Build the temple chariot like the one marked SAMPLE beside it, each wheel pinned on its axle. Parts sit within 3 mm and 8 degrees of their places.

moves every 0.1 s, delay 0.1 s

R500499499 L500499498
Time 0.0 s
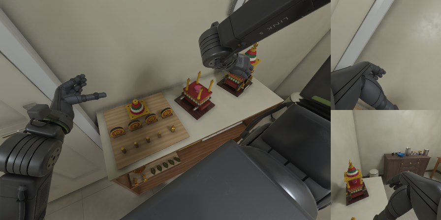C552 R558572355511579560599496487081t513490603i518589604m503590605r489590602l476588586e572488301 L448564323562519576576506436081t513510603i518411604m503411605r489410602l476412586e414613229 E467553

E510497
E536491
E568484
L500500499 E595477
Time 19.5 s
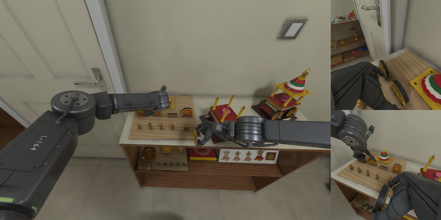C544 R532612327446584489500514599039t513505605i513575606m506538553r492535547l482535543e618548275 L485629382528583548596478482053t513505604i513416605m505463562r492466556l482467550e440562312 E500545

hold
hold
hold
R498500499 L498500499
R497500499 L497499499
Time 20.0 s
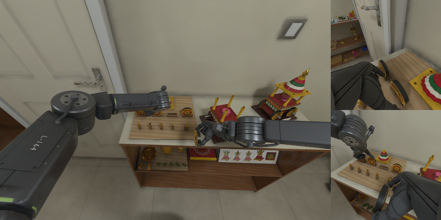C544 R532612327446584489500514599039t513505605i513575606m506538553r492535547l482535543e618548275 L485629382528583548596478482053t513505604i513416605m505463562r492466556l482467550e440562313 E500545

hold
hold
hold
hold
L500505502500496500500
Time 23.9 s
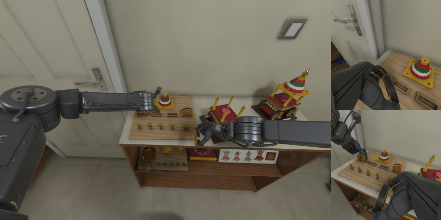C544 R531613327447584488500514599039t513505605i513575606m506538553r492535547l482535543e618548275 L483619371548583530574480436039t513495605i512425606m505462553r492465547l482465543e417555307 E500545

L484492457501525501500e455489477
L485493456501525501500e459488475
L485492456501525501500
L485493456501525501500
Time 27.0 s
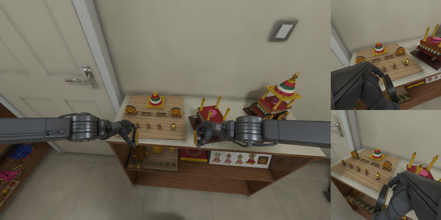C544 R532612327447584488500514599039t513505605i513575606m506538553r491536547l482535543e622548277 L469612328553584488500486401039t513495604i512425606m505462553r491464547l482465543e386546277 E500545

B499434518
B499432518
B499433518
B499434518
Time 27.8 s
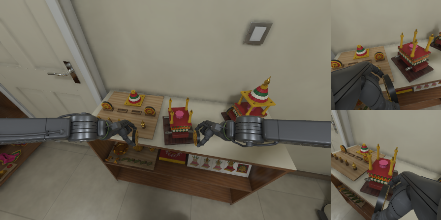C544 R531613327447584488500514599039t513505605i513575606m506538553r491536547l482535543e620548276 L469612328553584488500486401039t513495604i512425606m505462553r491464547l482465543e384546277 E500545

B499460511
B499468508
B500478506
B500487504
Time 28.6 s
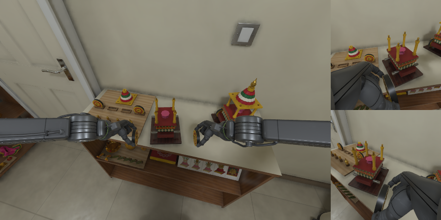C544 R532613327447584488500514599039t513505605i513575606m506538553r491536547l482535543e618548276 L469612328553584488500486401039t513495604i512425606m505462553r491464547l482465543e382546278 E500545

hold
R500503508 L503503508
R498507518 L503507517
R495513532 L504514531
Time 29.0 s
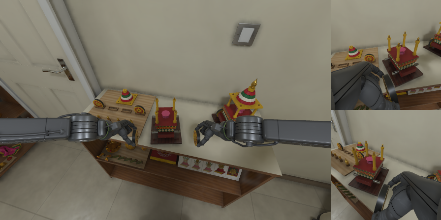C544 R531613329447584488500514599039t513505605i513575606m506538553r491536547l482535543e617548278 L469612329553584488500486401039t513495604i512425606m505462553r491464547l482465543e383546280 E500545

R494518544 L505519543500499500500
R493522553 L507523551e530503536
R493524558 L508524556
R492524560e461501540 L508525558
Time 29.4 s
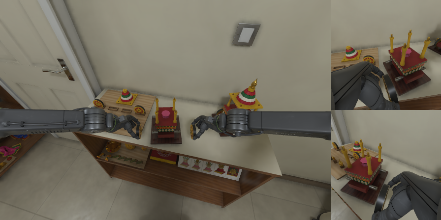C544 R530619343447584488500514599039t513505605i513575606m506538553r491536547l482535543e609549288 L471619343554584487500485401039t513495604i512425606m505462553r491464547l482465543e392547290 E500545

R492524561e457505539 L508524560e540512536
R492523561t502517499e457514535 L508525559501498501500e539519532
R492524559e459525530 L508525557e540525528
R491523552e462530524 L509524550
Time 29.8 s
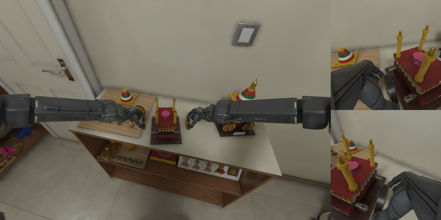C544 R527628362447584487500515599039t513505605i513575606m506538553r491536547l482535543e596552299 L474627362553584488501485401039t513495604i512425606m505462553r491464547l482465543e404551300 E500545

R490523543e464534520 L509523541
R491521531e470530514 L509520530
R492517521e476525509 L507517521
R495511511e484516506 L505511511
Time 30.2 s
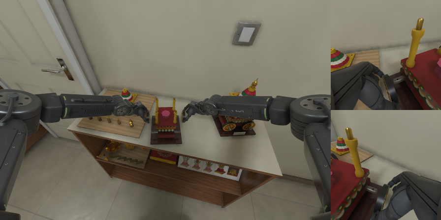C544 R524635376447584488500514599039t514505605i513575606m506538553r491536547l482535543e586561304 L477634375553584488502485401039t513495604i512425606m505462553r491464547l482465543e414558305 E500545

Re491509503
hold
hold
hold
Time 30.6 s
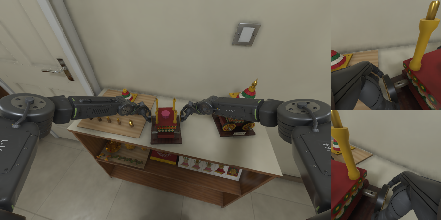C544 R523637378447584488500514599039t514505605i513575606m506538553r491536547l482535543e584563305 L478637377553584489502485401039t513495604i512425606m505462553r491464547l482465543e416560306 E500545

hold
hold
R499499498
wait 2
Rt500517499
hold
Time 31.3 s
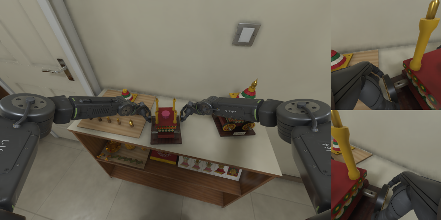C544 R523637378447584488500514599039t514505605i513575606m506538553r491536547l482535543e584563305 L478637377553584489502486401039t513495604i512425606m505462553r491464547l482465543e416560306 E500545

hold
R497499498500499500500 L501498498501500499500
R494498498500498500500 L503498497
R492498498 L505499497
R492499498500498500500 L507499498
R491499498 L508499498
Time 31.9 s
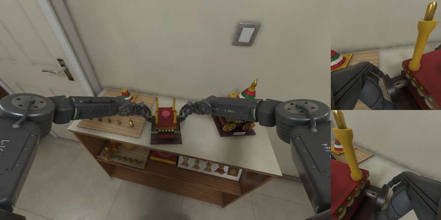C544 R521637378447584487499514599039t513505605i513575606m506538553r491536547l482535543e583563305 L479637377554584489502486401039t513495604i512425606m505462553r491464547l482465543e416559307 E500545

R490499498 L509499498
R488499498 L512499498
R486499498 L514499498
R485499498 L515499498
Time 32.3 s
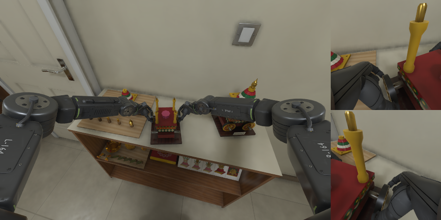C544 R518637378447584487498514599039t513505605i513575606m506538553r491536547l482535543e581563306 L482637377554584489502486401039t513495604i512425606m505462553r491464547l482465543e419559307 E500545

R485499498 L515499498
R488499498 L513499498t502481499e507508502
R490498498 L510499498
hold
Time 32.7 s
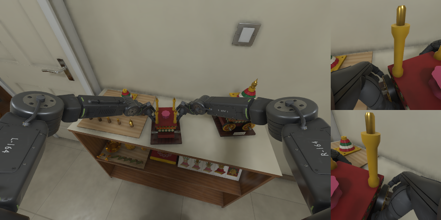C544 R514637378447584487498514599039t513505605i513575606m506538553r491536547l482535543e578563307 L486637377554584489502486401039t513495604i512426606m505462553r491464547l482465543e421560308 E500545

Rt499516499
L501498498501500499500
hold
hold
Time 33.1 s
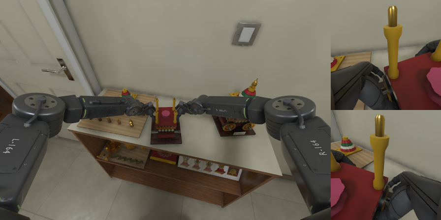C544 R513637378447584487498514599039t512505605i513575606m506538553r491536547l482535543e578563308 L487637377554584490502487401039t513495605i512426606m505462553r491464547l482465543e421561308 E500545

L500499498500500500500
hold
hold
hold
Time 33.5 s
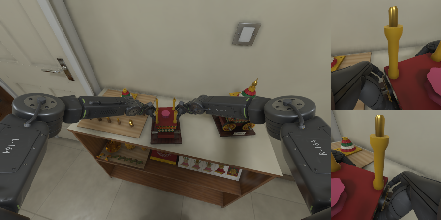C544 R513637378447584487498514599039t512504605i513575606m506538553r491536547l482535543e578563308 L487637377554583490502487401039t513495605i512426606m505462553r491464547l482465543e421561308 E500545

hold
Rt502517499
R500499497
hold
Lt500481499
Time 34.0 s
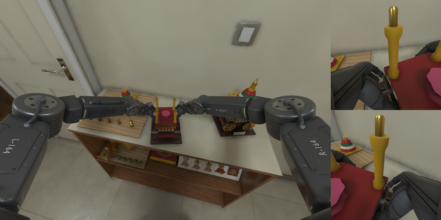C544 R513637378447584487498514599039t513505605i513575606m506538553r491536547l482535543e578562308 L487637377554583490502487401039t513495605i512426606m505462553r491464547l482465543e421561308 E500545

hold
hold
R500499498499500500500t500508500i500491500 L501499498501500500500t500490500i501510500
Rt499500500i500499500 Lt501500500i500500501
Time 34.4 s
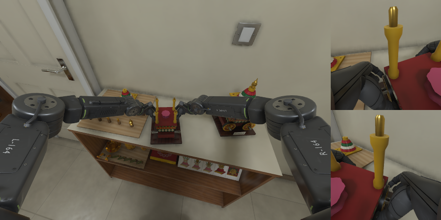C544 R513637378447584487498514599039t513504605i512575606m506538553r491536547l482535543e578562308 L487637378554584490502487401039t513496605i512425606m505462553r491464547l482465543e421561308 E500545

R500499498498500500500t500499500i500501500 L501499498502500500500t501501500i500499500
R500499498498500500500t500499500i500501500 Lt501502500i500499500
R499499498498500500500t500498500i500502500 L500499497502500500500t500502500i500499500
R501498498t500498500i500502500 L499498497502500500500t500502500i500498500
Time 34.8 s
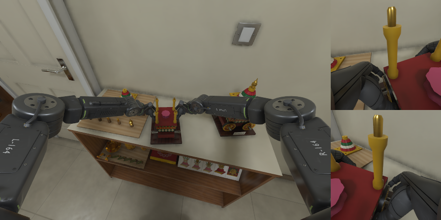C544 R513637378447583485498517599043t513502605i512577606m506538553r491536547l482535543e578563307 L487636378554584491502489401043t514498605i512423606m505462553r491464547l482465543e421561308 E500545

R507493498500500500500t500494500i500506500m500499503r500499503l500500502 L493494497501500500500t500507500i500494500m500501504r500501503l500501503
R514486497501500500500m500499506l500499503 L487487496499500500500t499506500m500502506
R519478490502500500500t500496500m500499506r500498506l501498505e521480494 L481479490498500500500m500501506r500502506l501502503
R520471480503500500500m500500505r500500503 L479473480497500500500m500500505r500500503l501501504
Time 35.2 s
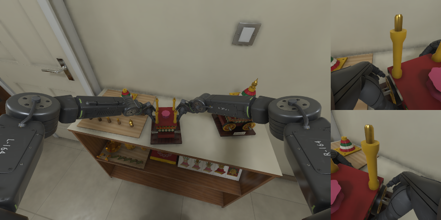C544 R516634377447584485498516599051t513496605i512583606m506536558r491535551l482534546e581560306 L484633377554584491502488401052t513505605i512417606m505464558r491465550l482466546e417558307 E500545

R519467465t500499500m500500504r500500503l500500502 L481468466498501500500m500500504r500500503
R516465452502499500500l500500501 L484466453500501500500
R512469440503498500500r500500502l500500501 L488469442502503501500r500500502l500500502e455483472
R507474432504497499500l500500501 L492473435504504501500e455491468
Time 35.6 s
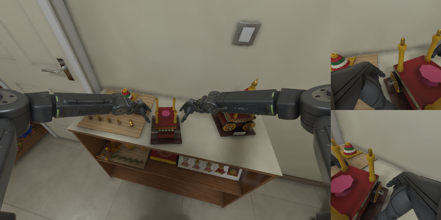C544 R522623365448584488497513599052t512495605i512583606m506536562r491535554l482533549e594549300 L478623365554584490501488401052t512505605i512417606m505464562r491465554l482467549e404552300 E500545

R503479427506496499500l500500501 L495477430506506501500e458498466
R502482426507495499500r500499501 L498481428507507502500r500501501e461502465
R501484430507495499500l501500501 L499484431507507502500
R500485436506496500500 L499486437506507501500
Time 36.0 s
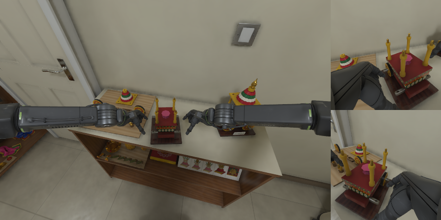C544 R523617342450586492493505600052t512495605i512583606m506536562r491534555l482533550e608550289 L476617343551586493495495400052t512505605i512417606m505464562r491466555l482467550e390552289 E500545

R500488449505496500500 L499489450504506501500
R500491462504497500500 L500492463503504501500
R500495477 L500495478
hold
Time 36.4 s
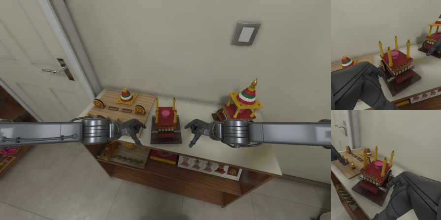C544 R523614329450586495490500600052t512495605i512583606m506536562r491534555l482533550e615553282 L476614330550587495490500400052t512505605i512417606m505464562r491466555l482467550e385553282 E500545

L500499495500501500500
hold
hold
hold
B500504499
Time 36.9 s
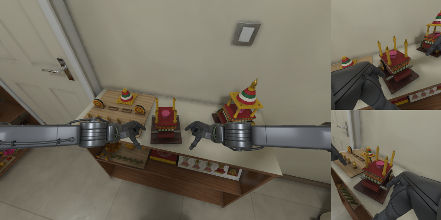C544 R523614328450586495490500599052t512495605i512583606m506536562r491534555l482533550e615553281 L476613328550587495489500401052t512505605i512417606m505464562r491466555l482467550e384553282 E500545

B500513498
B499527496
B499540493
B499550491
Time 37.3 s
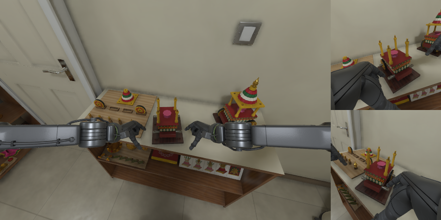C544 R522614328449586494490500599052t512495605i512583606m506536562r491534555l482533550e610553281 L475613328549587494489500401052t512505605i512417606m505464562r491466555l482467550e379553281 E500545

B498556490
B498559490
B499557490
B499551491
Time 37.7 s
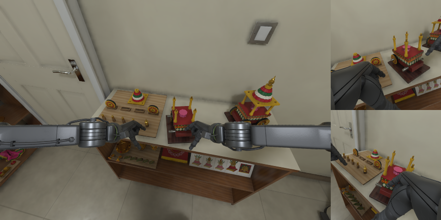C544 R524613328450586495490500599052t512495605i512583606m506536562r491534555l482533550e613553281 L476613329550587494489500401052t512505605i512417606m505464562r491466555l482467550e382553282 E500545

B499542493
B499530495
B499517497
B501508499
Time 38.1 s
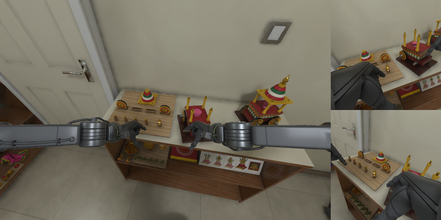C544 R524613328450587495490500599052t512495605i512583606m506536562r491534555l482533550e617553280 L477614329550586494489500401052t512505605i512417606m505464562r491466555l482467550e386553282 E500545

B506511498
R501500500 B513522496
B519535493
B524545492
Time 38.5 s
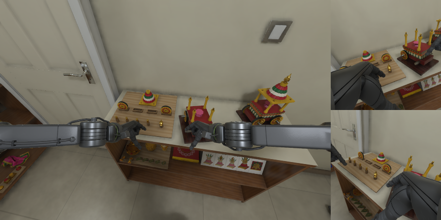C544 R522614329449586495490500599052t512495605i512583606m506536562r491534555l482533550e609553283 L475613329549587495489500401052t512505605i512417606m505464562r491466555l482467550e379553284 E500545

B528552491
B530554491
B529553490
B527549490
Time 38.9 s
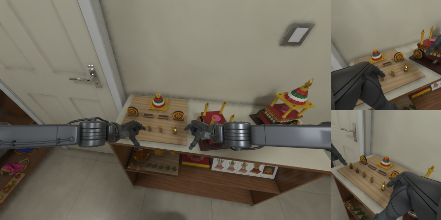C544 R524614328450587494490500599052t512495605i512583606m506536562r491534555l482533550e613553282 L476614329550587494489500401052t512505605i512417606m505464562r491466555l482467550e383553284 E500545

B523543492
B518535494
B512524496
B506511498
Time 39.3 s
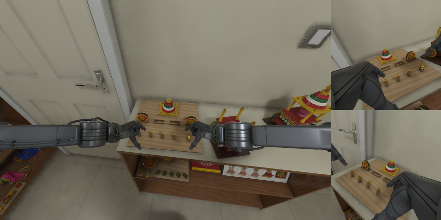C544 R524614327450587494490501599052t512495605i512583606m506536562r491534555l482533550e615553280 L476614328550587494489500401052t512505605i512417606m505464562r491466555l482467550e385553281 E500545

hold
hold
hold
hold
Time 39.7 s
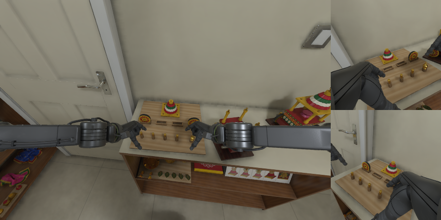C544 R523614328450586495490500599052t512495605i512583606m506536562r491534555l482533550e614553281 L476613328549587494489500401052t512505605i512417606m505464562r491466555l482467550e384553282 E500545

hold
hold
hold
hold
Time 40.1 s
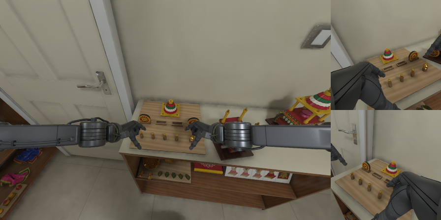C544 R523614328450586494490500599052t512495605i512583606m506536562r491534555l482533550e615553281 L476614328550587494489500401052t512505605i512417606m505464562r491466555l482467550e385553281 E500545

hold
hold
hold
R501504508t500504500i500498500 L498502506t500496500i500502500
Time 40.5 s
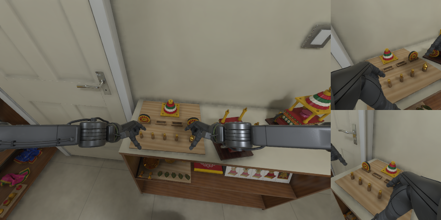C544 R523614328450586495490500599052t512495605i512583606m506536562r491534555l482533550e615553281 L476613328550587494489500401052t512505605i512417606m505464562r491466555l482467550e384553282 E500545

R504508519t500510500i500492500 L496505515t500490500i500508500
R506516534t500511500i500490500 L494510526t500489500i500509500
R507522544t500510499i500491499 L491514536t500490499i500509499
R503529544t500510500i500491500 L490519543t500490500i500509500
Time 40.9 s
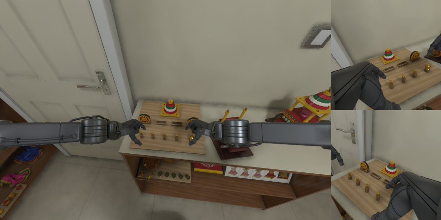C544 R524617335450586494490501599037t513505605i512574606m506536562r491534555l482533550e612553285 L475616334550587494489500401037t512495605i512426606m505464562r491466555l482467550e386553284 E500545

R498532537t500510500i500489500 L491522546t500489500i500510500e518502521
R494530523501501499500t500510500i500489500 L496526538t500490500i500511500e519507521
R491525511t500501500i500497500 L502527527501500500500t500497499i500504499e518510519
R493516503t500508498i501491498m500500499r500500499l500500499 L507525514t500502500i500503500e515516514
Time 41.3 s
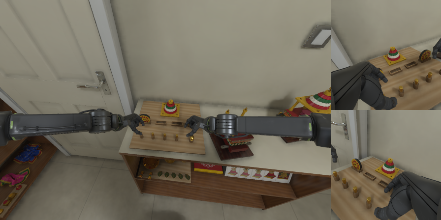C544 R524627346450587494490501599019t513517605i512561606m506536562r491534555l482533550e607558290 L473623348550587494489499401019t513482604i512438606m505464562r491466555l482467550e391555290 E500545

Rt500502500i500497500m499500500r501500500l500499500 L508519505t500498500i500503500
Rt500503499i500495499r501500500l500499500 L506511501t501495499i501506499
Rt501508499i501490498m500500498r500500498l500500499 L503506499t500499500i500502500
Rt500500501i500499500m500500501r499500500l500501500 Lt500499500i500502500
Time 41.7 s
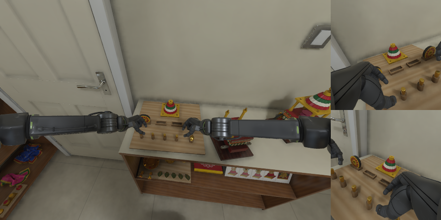C544 R523630347451587495490500600013t513520604i513556605m505536562r492534555l482532550e605561291 L475630350550587494489500401015t513480604i513442605m505464562r491466555l482467550e394559292 E500545

Rt500498501i500504501 Lt500493499i500508498m500500499r500500499l500500499
Lt500499500i500502500m500499500r501500500l501500500
Rr500500501 Li500497501r500500501
Lm500500501r500500501
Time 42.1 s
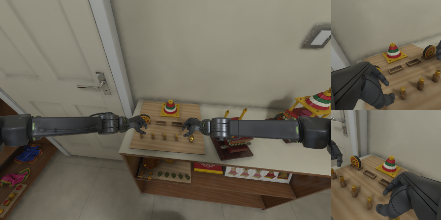C544 R523630347451587495490500600014t513520605i513557605m505536563r491534555l482533550e605561291 L475630350550587494489500401011t513478604i513445605m505464561r492466555l482467550e394560292 E500545

hold
hold
hold
R494505499 L507504498
R488511498 L513510497
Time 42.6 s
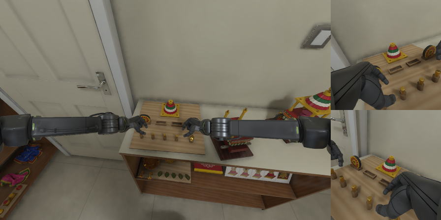C544 R522631347451587495490500600014t513520605i513558605m505536563r491534556l482533550e605561291 L475631350550587494489500401015t513480604i513441606m505464562r492466556l483467550e394560292 E500545

R483515498500500501500 L518514496
R482516498 L519515496
R483513497 L518513496
R486510497 L514510497
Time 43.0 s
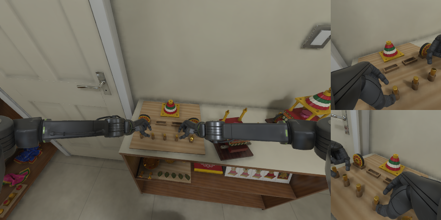C544 R517636346450586495490500600014t513520605i513558605m505536563r491534556l482533550e601566293 L481635349550587494489500401015t513480604i513441606m505464562r492466556l483467550e398565294 E500545

R491505498 L509506497
hold
hold
hold
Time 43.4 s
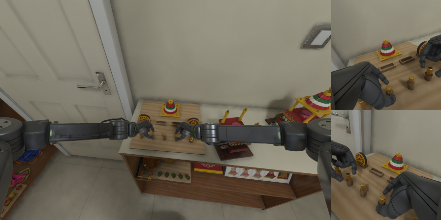C544 R514637346450586495490500600014t513520605i513558605m505536563r491534556l482533550e600568294 L483637349550587494489500401015t513480604i513441606m505464562r492466556l483467550e399568295 E500545

hold
Rt500506500i500496500 Lt500496501i500506500
hold
Rt500506500i500495500 Lt500495500i500507499
Rt500505500i500495500 Lt500494500i500507500
Rt500505500i500495500 Lt500494500
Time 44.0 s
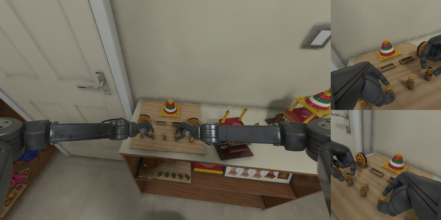C544 R514637346450586495490500600006t513526605i513553605m505536563r491534556l482533550e600568294 L483637349550587494489500401007t513475605i513448605m505464562r492466556l483467550e399568295 E500545

Rt500505500i500495500 Lt500495500i501506500
R500500499t500501500 Lt500498499i501504499
Rt500505498i501495498m500500499r500500499 Lt500493498i501509497m500500499r500500499l500500499
Rt501510496i502490496m500500498r500500498l501500498 Lt501488496i502513495m500500497r500500497l500500498
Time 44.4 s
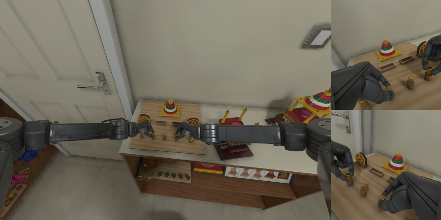C544 R514637346450586495490500600002t513528605i513550606m505536563r491534556l482533550e600568294 L483637349550587494489500401003t513473605i513452606m505464562r492466556l483467550e399568295 E500545

Rt501515495i502487495m500500497r500500497 Lt502485495i503515494
R500496499t501514495l501500498 L500496499m500500497r500500498l500500498
R500489498m500500497r500500498l500500498 L500489499t502485495i502515494m500500497r500500498l501500498
R500482499t501509497i501491497r500500498l500500498 L500482499r500500498
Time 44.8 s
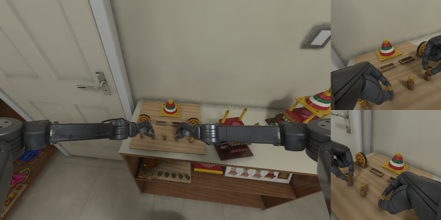C544 R514637346450586495490500600000t513530604i513549605m505536560r492534553l482533548e600568294 L483636349550587494489500401000t513471604i516453606m505464559r492466553l482467548e399567295 E500545

R500478499t501505498i501495498m500500497r500500498l500500498e502481503 L500478499m500500497r500500498l500500498e498482503
R502473496r500500498l500500498e505477501 L499473495
R504468490m500500498r500501498l500501499e509475497 L497468489m500500498r500500498l500500498
R509466480m500501498l500501499e517479488 L493466477m500500498r500500498
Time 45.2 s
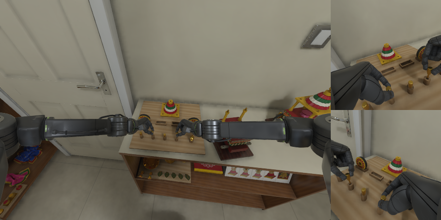C544 R515629346450586495490500600001t513529604i513549605m505536557r492534550l482533545e602561294 L483629348550587494489500401001t512471605i514453606m505464555r492466551l482467546e397560294 E500545

R515467467e524482479 L489467464
R519471460t501507498i501494498r500501500 L487471456
R520475457t501508498i501492498r500501499 L486475454t503485495m500499499r500499499l500499499
R517480462t501509497i501491497m500500499l500500499 L488480460
